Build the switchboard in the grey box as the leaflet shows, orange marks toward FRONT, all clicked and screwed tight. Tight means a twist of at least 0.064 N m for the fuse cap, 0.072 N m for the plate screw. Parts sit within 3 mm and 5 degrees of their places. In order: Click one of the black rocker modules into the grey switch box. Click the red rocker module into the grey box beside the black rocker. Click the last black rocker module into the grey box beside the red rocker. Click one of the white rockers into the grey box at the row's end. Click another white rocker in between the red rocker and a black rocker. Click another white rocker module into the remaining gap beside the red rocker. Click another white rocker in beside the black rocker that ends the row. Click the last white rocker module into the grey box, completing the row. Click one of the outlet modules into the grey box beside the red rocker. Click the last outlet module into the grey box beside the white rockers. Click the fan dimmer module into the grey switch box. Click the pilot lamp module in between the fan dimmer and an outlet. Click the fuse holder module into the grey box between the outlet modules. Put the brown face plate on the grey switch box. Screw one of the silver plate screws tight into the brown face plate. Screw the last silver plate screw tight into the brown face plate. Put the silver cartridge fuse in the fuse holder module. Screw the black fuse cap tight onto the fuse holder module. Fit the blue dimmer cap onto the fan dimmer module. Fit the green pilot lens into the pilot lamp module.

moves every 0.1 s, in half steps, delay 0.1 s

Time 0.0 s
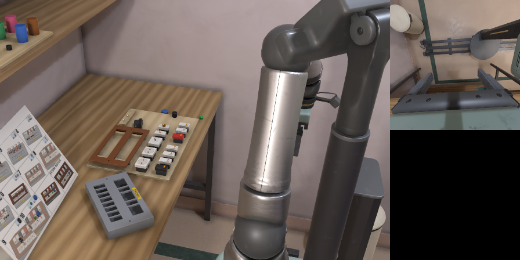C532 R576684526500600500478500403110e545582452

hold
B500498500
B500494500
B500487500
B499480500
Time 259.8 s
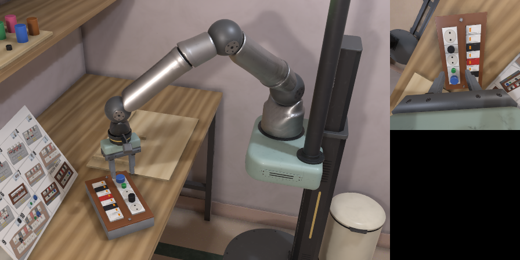C532 R448723534500600500411500454049e522614552

R499544520
R500520508
R500506503
hold
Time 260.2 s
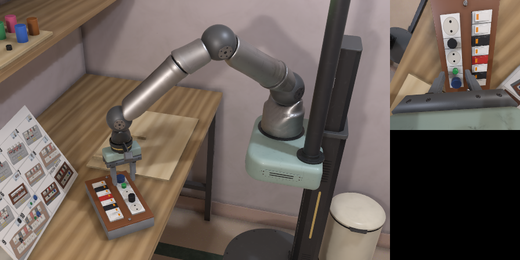C532 R448731538500600500411500455049e518618552

hold
R499512499
R499524499
R500528500
R500524500
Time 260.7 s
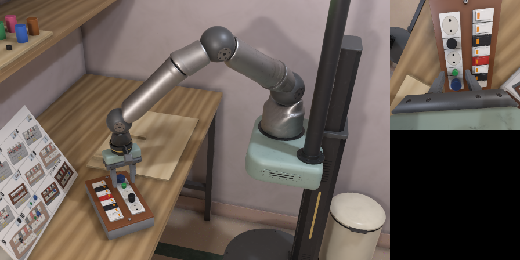C532 R447734538500600500411500455049e517619552

R500516500
hold
hold
R500500500500500500497
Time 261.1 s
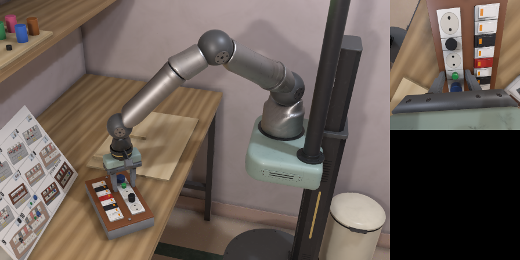C532 R447738538500600500411500455049e516621551

R500500500500500500496
hold
R500500500500500500497
hold
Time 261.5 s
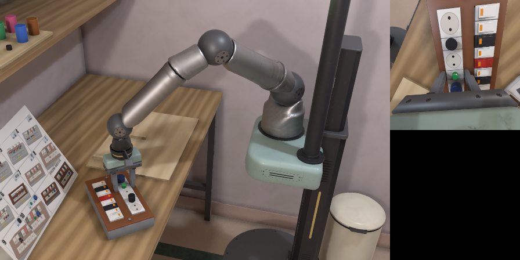C532 R447738538500600500411500455045e516621551

R500500500500500500497
hold
hold
R500500500500500500496
R500498500500500500509
R500496500
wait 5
R500496500500500500510
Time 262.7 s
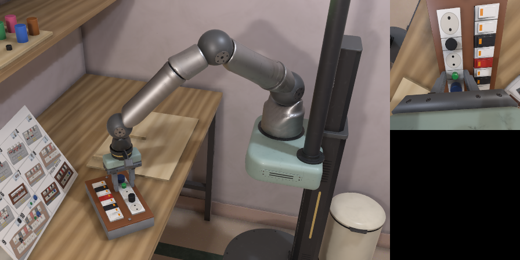C532 R447738538500600500411500455042e516621551

R500496500500500500508
hold
hold
R500488500
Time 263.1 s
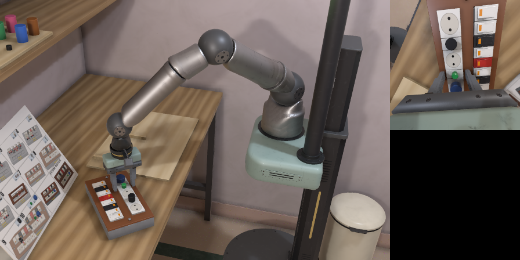C532 R447737537500600500411500455050e516621551

R500466500
R508442503
R524428511
R536414516
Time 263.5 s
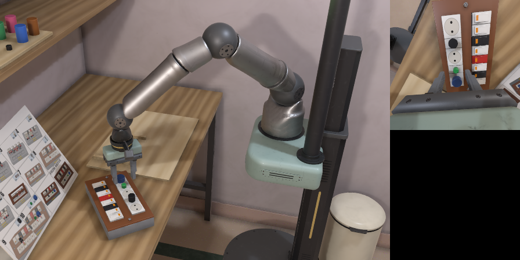C532 R449728538500600500411500455050e519616552

R545400519
R540408517501500499540
R529432514501500499540
R517462509501500499540
